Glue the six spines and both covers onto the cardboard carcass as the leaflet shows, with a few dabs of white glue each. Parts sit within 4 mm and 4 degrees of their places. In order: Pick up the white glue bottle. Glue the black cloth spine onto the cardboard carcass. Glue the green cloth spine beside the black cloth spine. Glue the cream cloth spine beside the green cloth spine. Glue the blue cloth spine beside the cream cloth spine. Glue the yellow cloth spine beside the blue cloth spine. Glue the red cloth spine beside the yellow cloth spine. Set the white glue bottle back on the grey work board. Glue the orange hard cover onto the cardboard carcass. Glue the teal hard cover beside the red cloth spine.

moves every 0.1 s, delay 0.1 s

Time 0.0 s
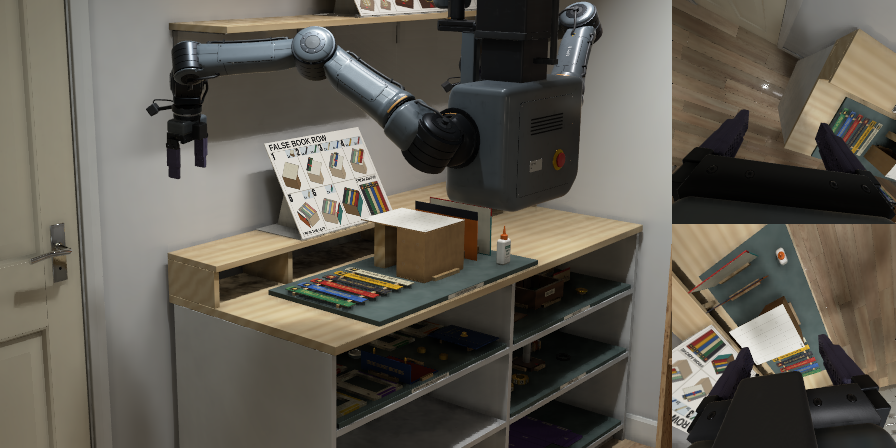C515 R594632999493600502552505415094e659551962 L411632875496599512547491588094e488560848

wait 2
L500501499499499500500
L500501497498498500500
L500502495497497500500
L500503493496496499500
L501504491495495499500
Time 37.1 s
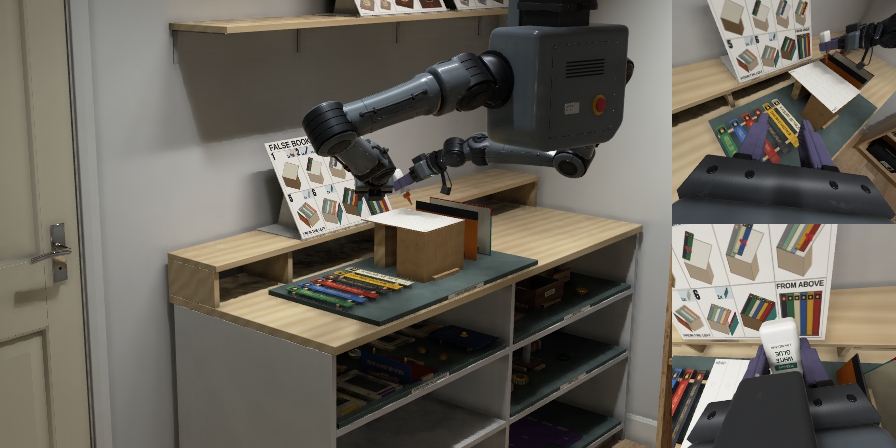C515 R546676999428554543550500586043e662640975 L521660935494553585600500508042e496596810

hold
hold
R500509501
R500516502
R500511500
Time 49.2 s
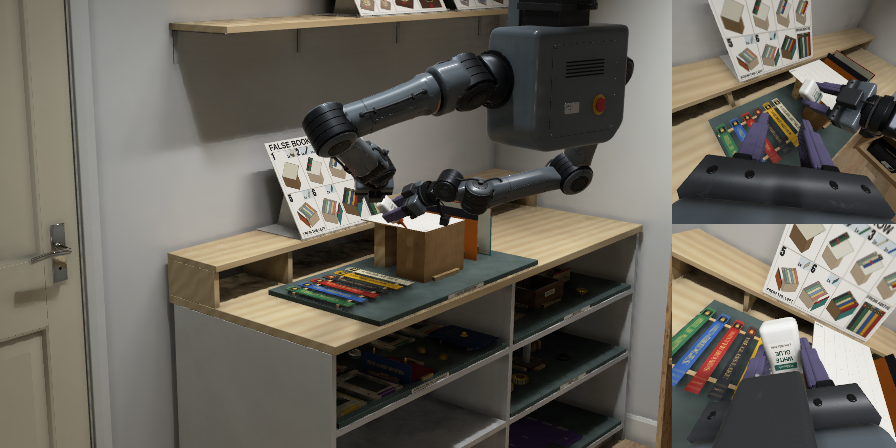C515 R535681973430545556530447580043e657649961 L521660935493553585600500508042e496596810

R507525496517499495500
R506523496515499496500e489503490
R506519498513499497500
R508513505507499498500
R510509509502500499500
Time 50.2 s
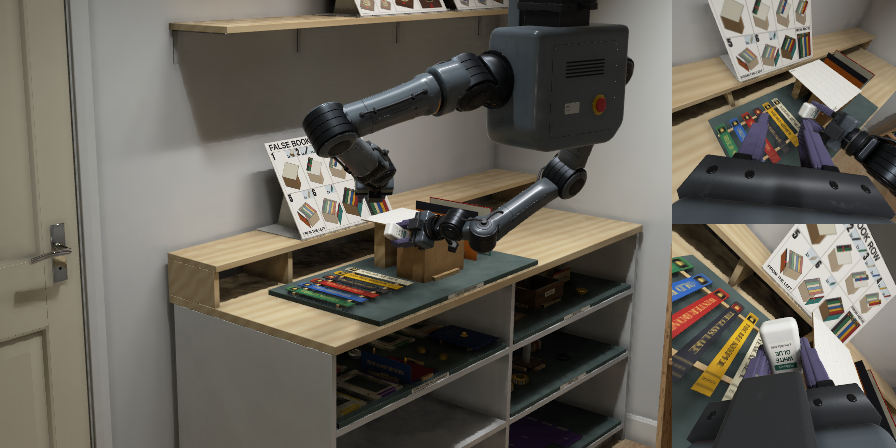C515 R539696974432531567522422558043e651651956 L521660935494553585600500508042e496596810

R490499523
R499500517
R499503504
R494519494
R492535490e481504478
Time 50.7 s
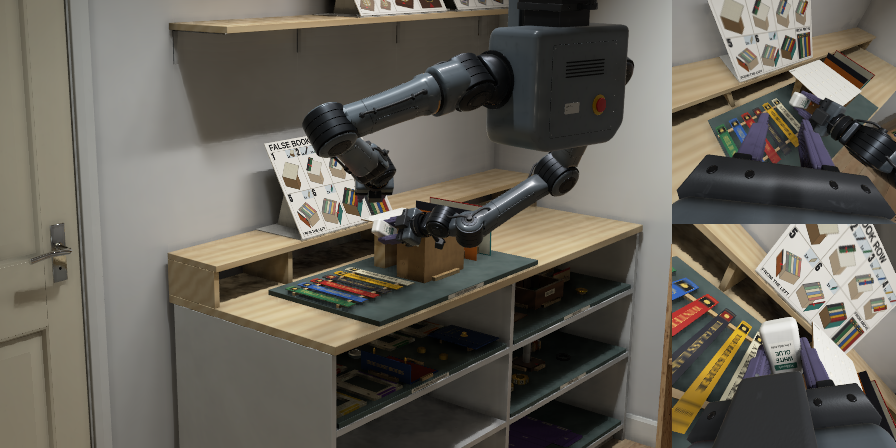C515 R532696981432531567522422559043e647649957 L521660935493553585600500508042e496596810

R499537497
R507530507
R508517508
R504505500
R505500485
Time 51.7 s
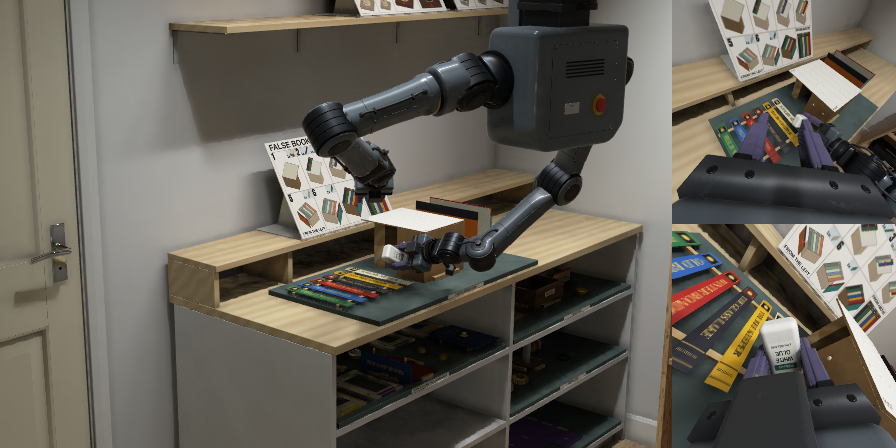C515 R541712973433531567522422559043e649653948 L521660935494553585600500508042e496596810

hold
hold
R505493487498500501500e505500503
R510485474496499502500
R523481475494499504500
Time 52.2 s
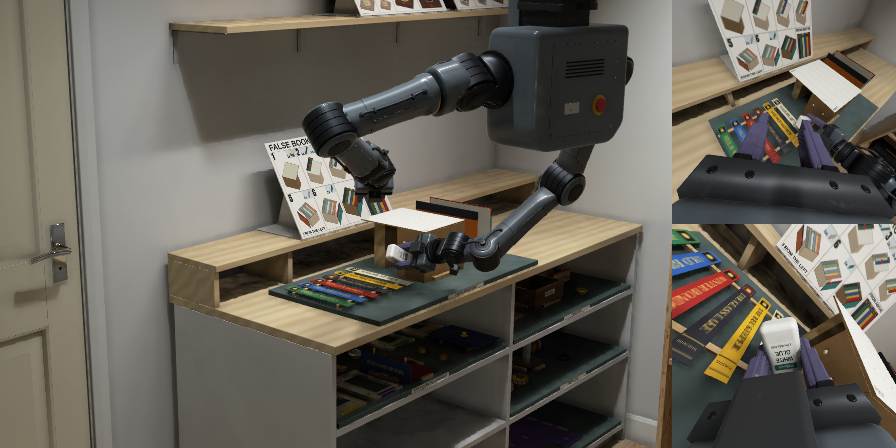C515 R543710969432532566523424560043e652654949 L521660935494553585600500508042e496596810

R535478483493500506500
R541477491491500506500
R541478496490500507500e541492521
R541479506489502508500e541487523
R540481516489503509500e543483524
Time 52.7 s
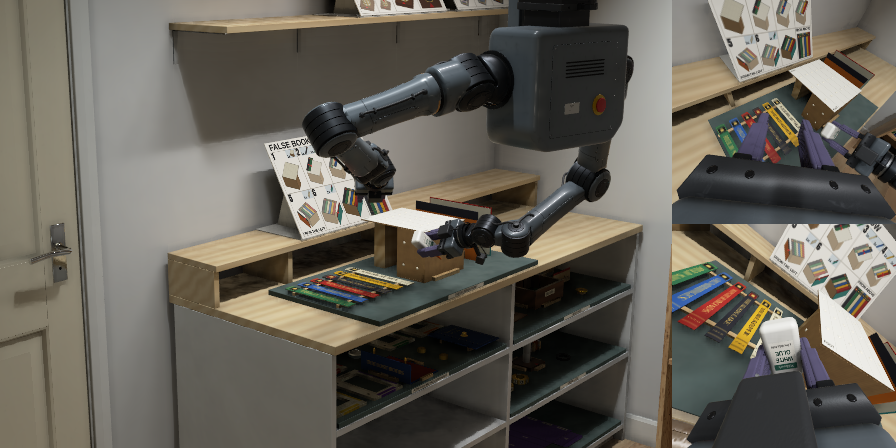C515 R563698962428535560530438572043e675651959 L521660935494553585600500508042e496596810

R538484525489503509500e543478526
R536487531488503509500e541474526
R533488533488503509500e539470525
R533488533488504508500e537467523
R534488533488504508500
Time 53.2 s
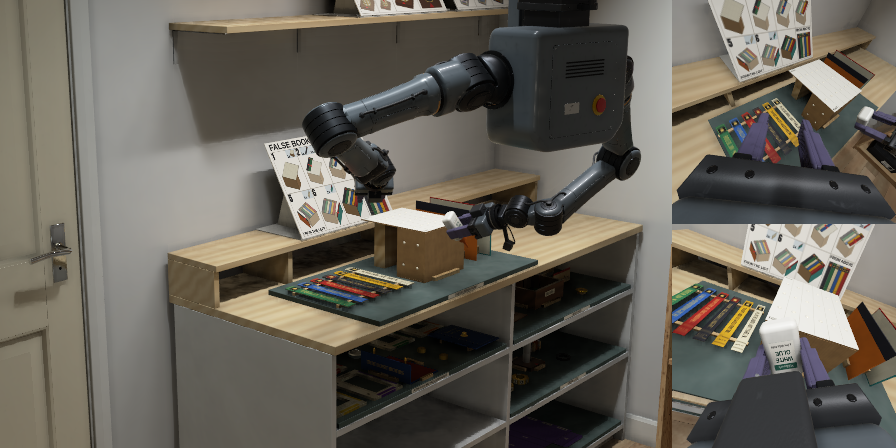C515 R584690977426536557544462582043e697636973 L521660935494553585600500508042e496596810

R533488532489503508500
R527490527490503507500
R520492520492502505500
R511496511496501503500
hold
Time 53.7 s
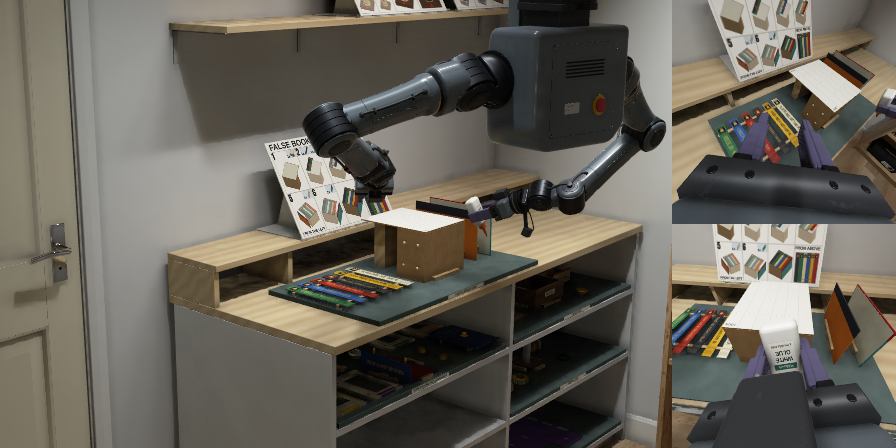C515 R598685991425538554551483584043e710621978 L521660935494553585600500508042e496596810

R500500500
hold
L500502501500499500500
L498512507499495500500
L496524514498491499500
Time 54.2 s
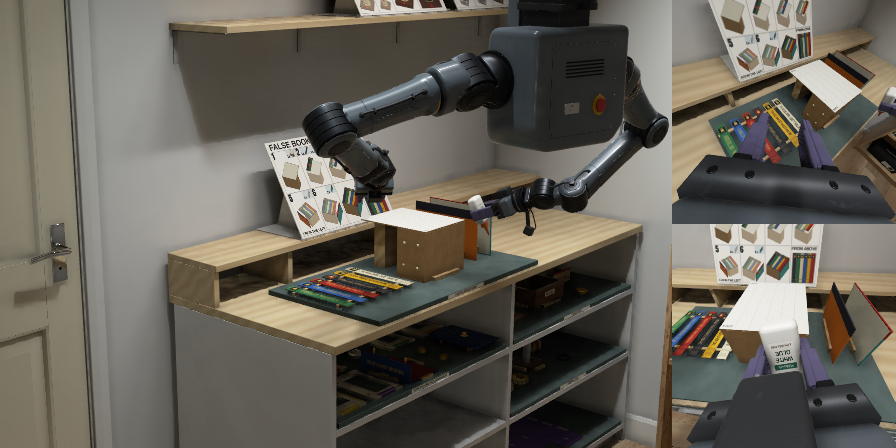C515 R599684992424537554552484584043e711620978 L521661935493553585600500508042e496596811

L495533520498487499500
L493538522498485499500
L493541523497484499500
L493541523497484499500
L494541522497484499500
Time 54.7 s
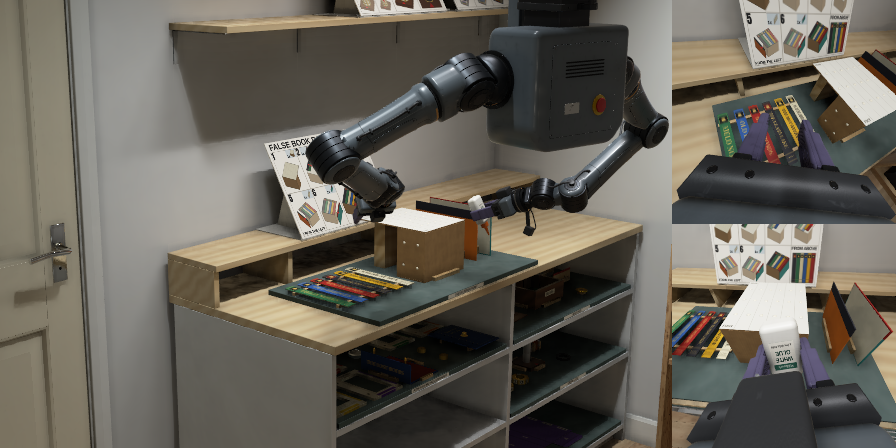C515 R599684992424537554552484584043e711620978 L518679946474557578595499532042e499615826

L493541522497484499500
L493541522497484499500
L493541522497484499500
L494540522497484499500
L495538521498484499500
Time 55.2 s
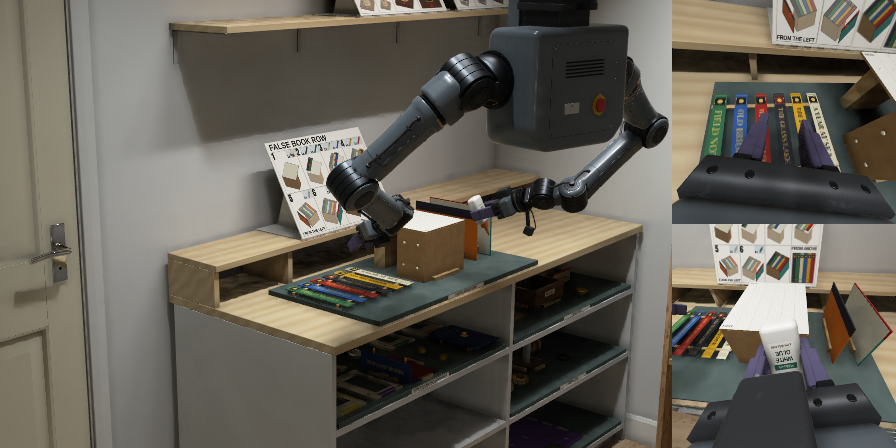C515 R599684992424537554552484584043e711620978 L514704960452562562579499561042e514637851

L495533517498487499500
L496525513498490499500
L497513507
R500500500 L499504502500498500500
hold
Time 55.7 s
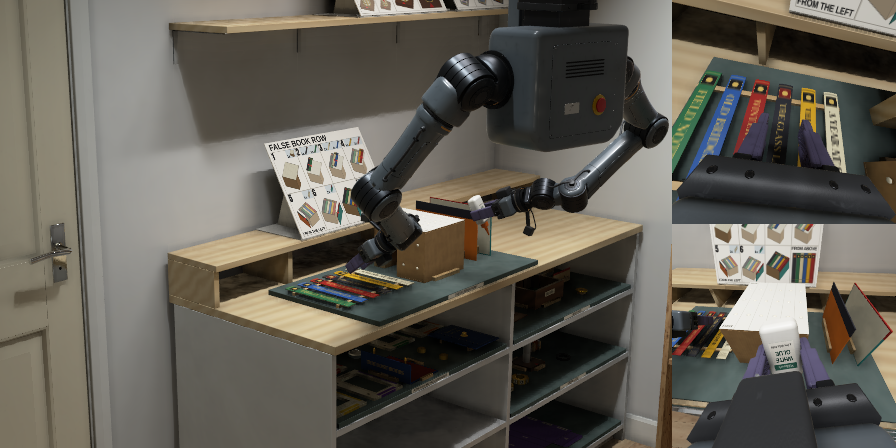C515 R599684992424537554552484584043e711620978 L512718967443564551566500575042e523643862

hold
L500510501
L500519500
L501519499
L500514499500501500500
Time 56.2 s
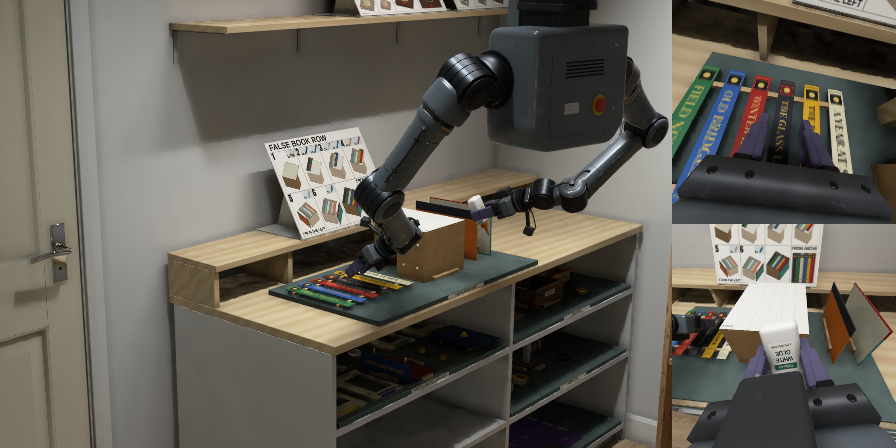C515 R599684992424537554552484584043e711620978 L512723967442564551566500575042e526645864

L500509499
L500504499
L500501500
hold
L500500500500500500484
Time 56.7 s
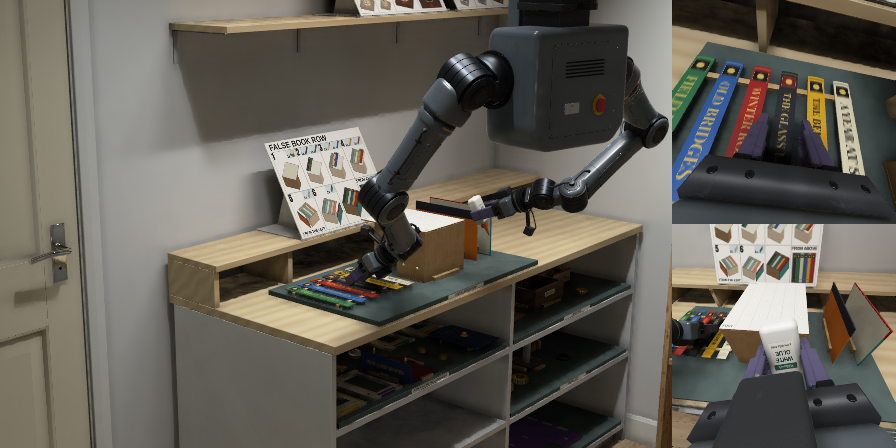C515 R599684992424537554552484584043e711620978 L512726967443564551567500575042e527645864

L500500500
hold
hold
hold
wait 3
L500487500
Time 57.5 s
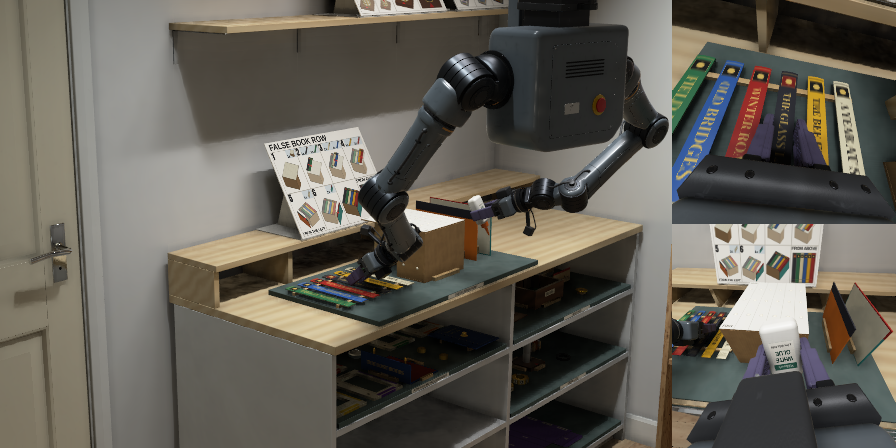C515 R599684992424537554552484584043e711620978 L512726967443564551567500575030e527645864

L500472500
L498462500
L499457501
L500455501
L500455500
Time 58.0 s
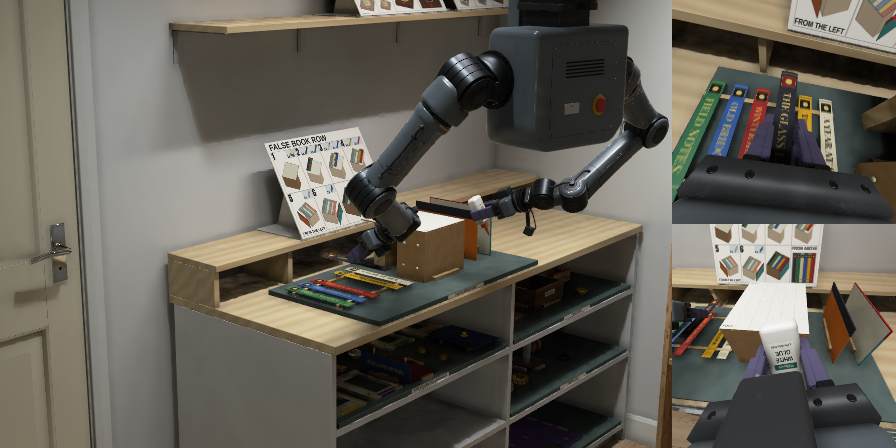C515 R599684992424537554552484584043e711620978 L512708967443564551567500574030e520641860

L500454501
L499456501
L499462500
L500471500
L500484500
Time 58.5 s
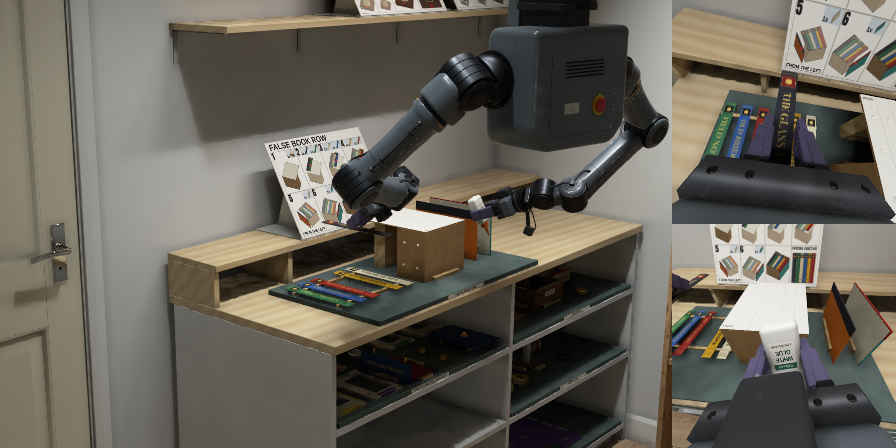C515 R599684992424537554552484584043e711620978 L512685967443564551567500575030e512635857

hold
hold
hold
B500499500
B501493500
B504481500
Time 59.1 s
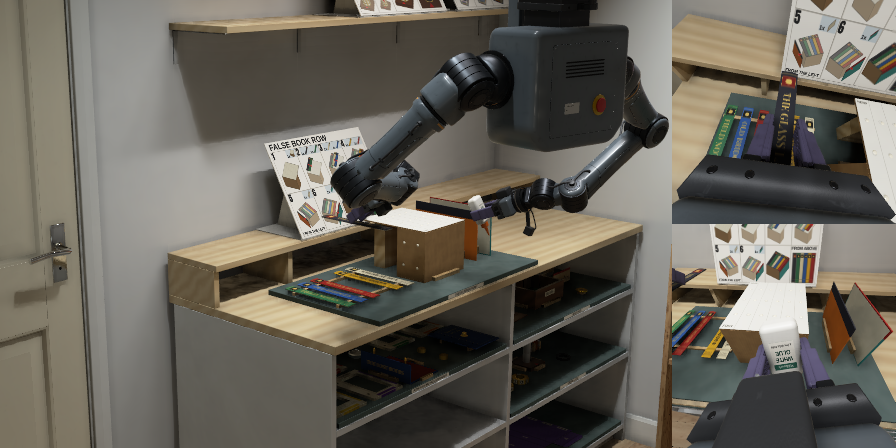C515 R599684992424537554552484584043e711620979 L512682967443564551567500575030e511634856

B506467500
B508455501
B510447501
B511443500
B511443500
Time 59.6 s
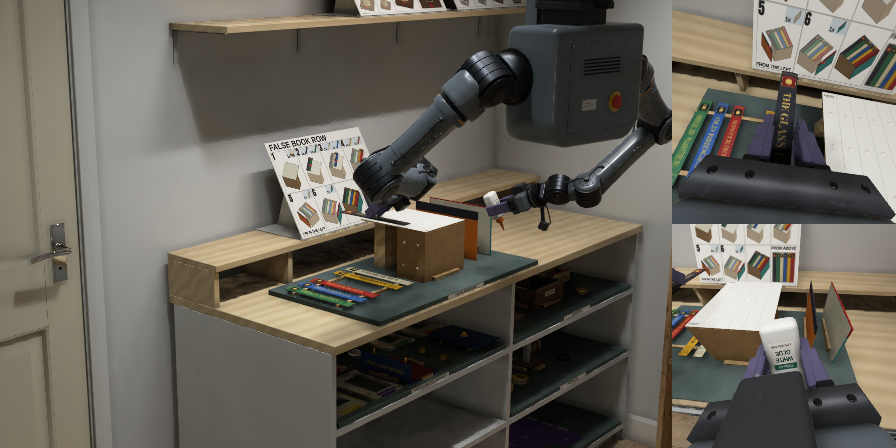C515 R616684999424537554552484584043e729620999 L529682987443564551567500575030e529634876

B510445501
B509451501
B508460500
B505472500
B503486500
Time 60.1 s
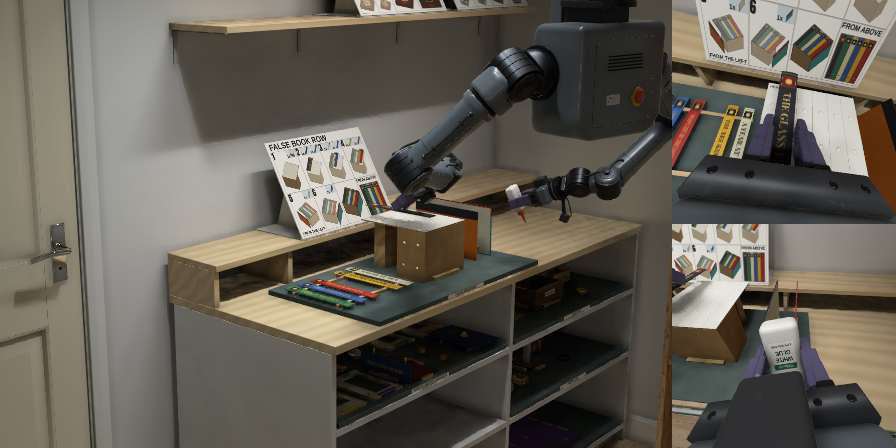C515 R632684999424537554552484584043e743620999 L545682999443564551566500575030e543634893

hold
hold
hold
hold
hold
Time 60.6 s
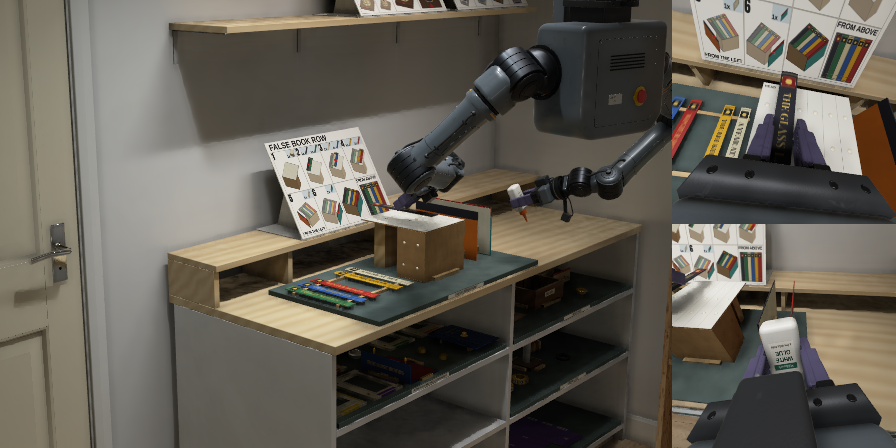C515 R633684999424537554552484584043e745620999 L546682999443564551566500575030e546634896

hold
L492506490
L486512481
L488516482
L493515491
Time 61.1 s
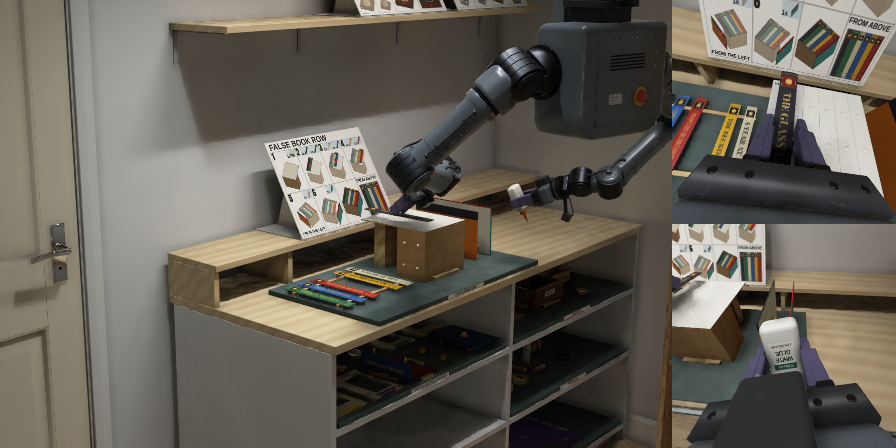C515 R633684999424537554552484584043e745620999 L541687999443564551566500575030e544634890

L498510497
hold
hold
hold
L500503499
L499505499500500500510
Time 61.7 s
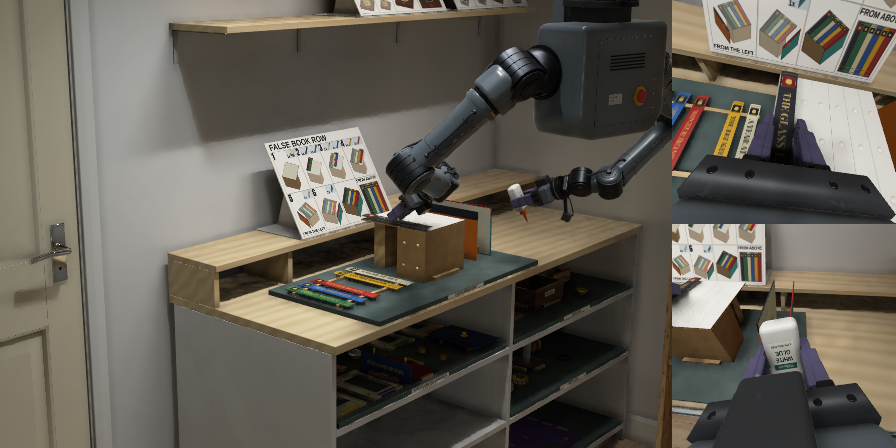C515 R633684999424537554552484584043e745620999 L541689999443564551566500575030e544634889

L499504499500500500506
L500501500
hold
hold
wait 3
L496489496500500500506
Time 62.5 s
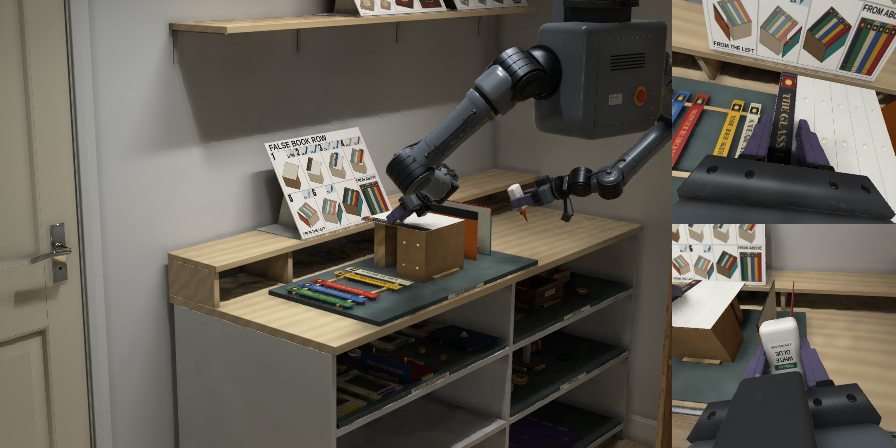C515 R633684999424537554552484584043e745620999 L541691999443564551566500575036e545634889

L490480489
L479484476
L470494466
L466498461
L465499462
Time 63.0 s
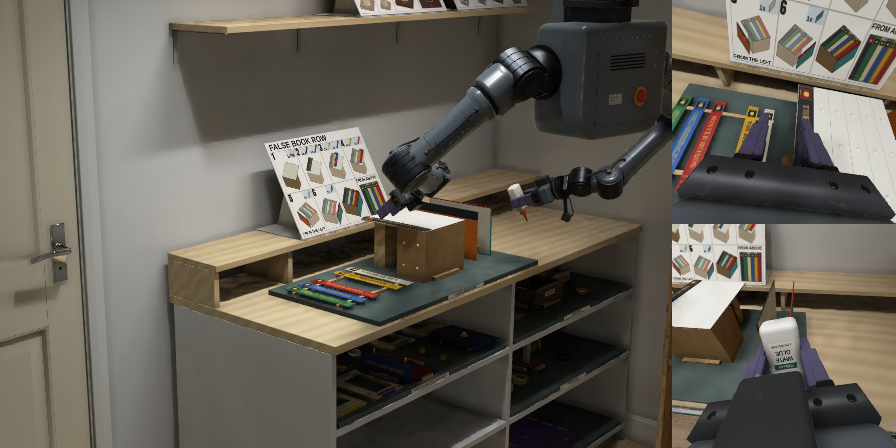C515 R633684999424537554552484584043e745620999 L532685989443564551566500575042e541630877

L465504462
L467511463
L469519464
L470525466
L471529468500500501500
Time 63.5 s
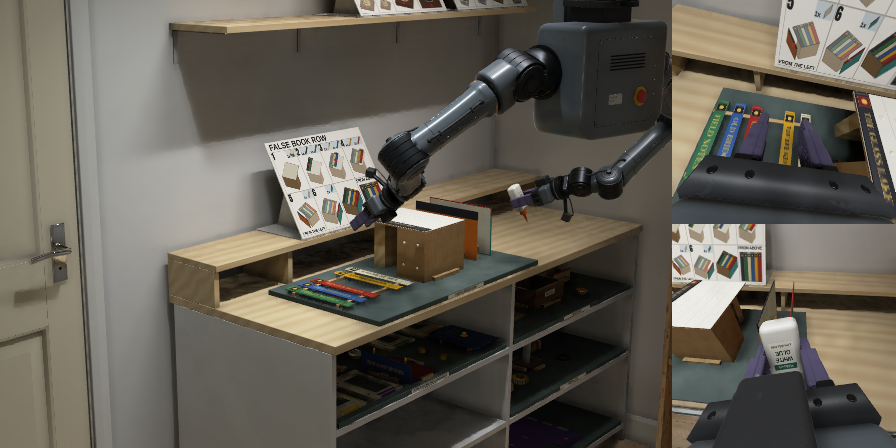C515 R633684999424537554552484584043e745620999 L513689968443564551566500575042e538619857

L472530469
L472530469
L472531468
L473530469
L475529470
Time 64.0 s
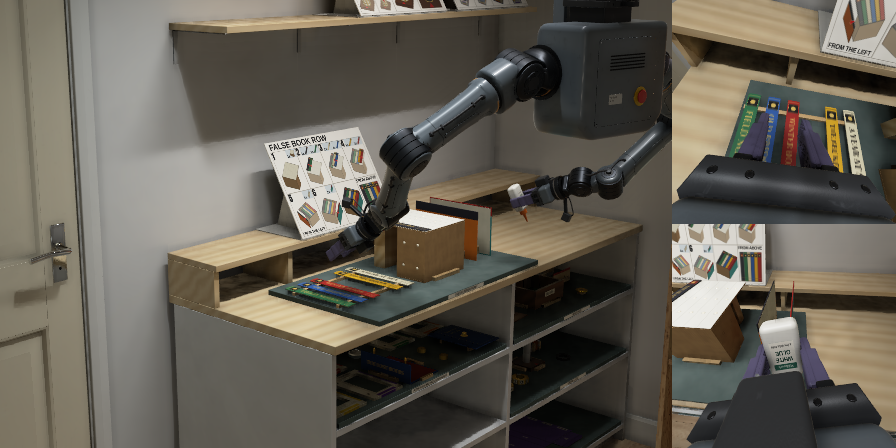C515 R633684999424537554552484584043e745620999 L496708949442564551566500575042e540617851

L478524475
L483519481
L491510490
L498503497500500500500
hold
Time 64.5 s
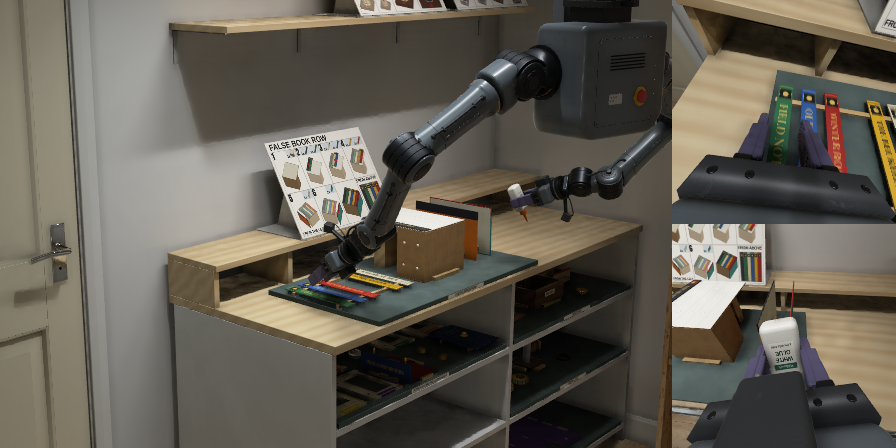C515 R633684999424537554552484584043e745620999 L487718939442564551567500575042e541619851

hold
L500510500
L500520500
L501520501
L501514501
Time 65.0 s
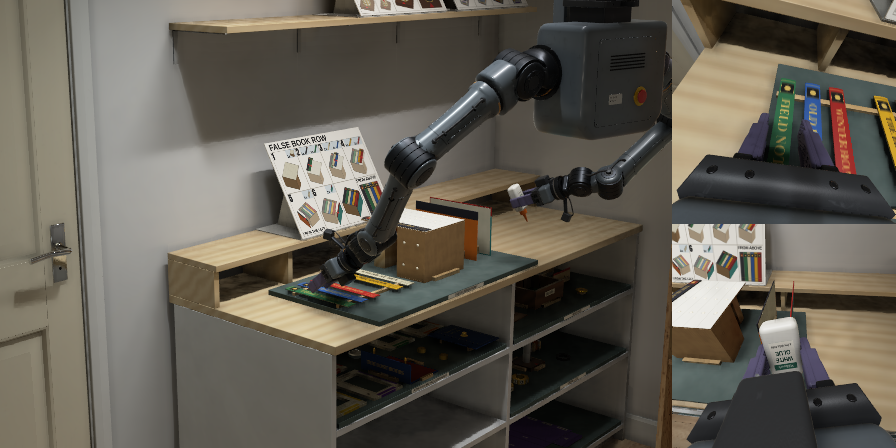C515 R633684999424537554552484584043e745620999 L487723939442564551567500575042e542622853

L500507500
L500503500
hold
hold
L500500500500500500485
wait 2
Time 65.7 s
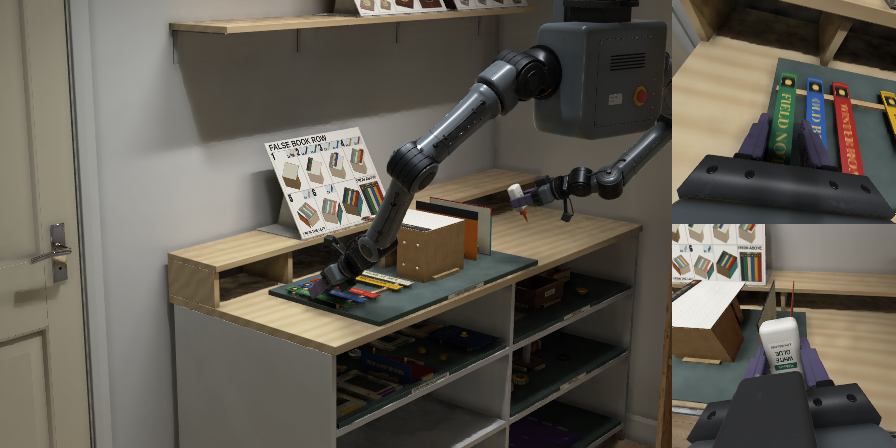C515 R633684999424537554552484584043e745620999 L487726939442564551567500575042e543625855

hold
hold
hold
L500487500
L500471500
L501459502
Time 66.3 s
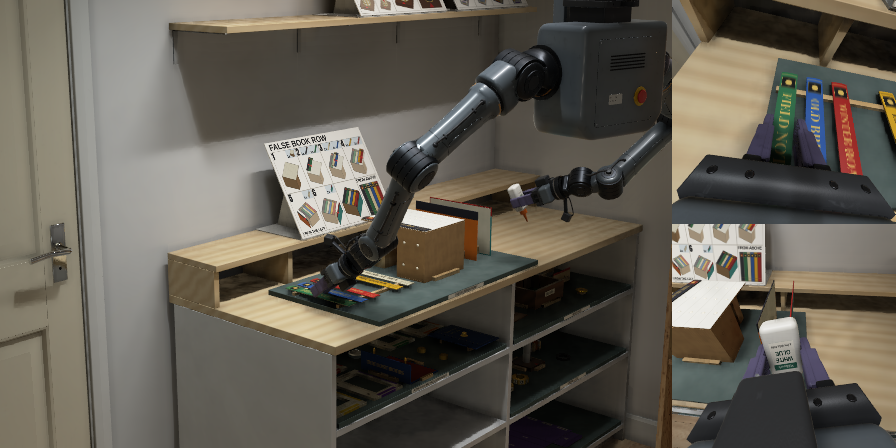C515 R633684999424537554552484584043e745620999 L487724939442564551566500575030e543623854

L505455507
L513457516
L520461523
L523463527
L524465528499500501500
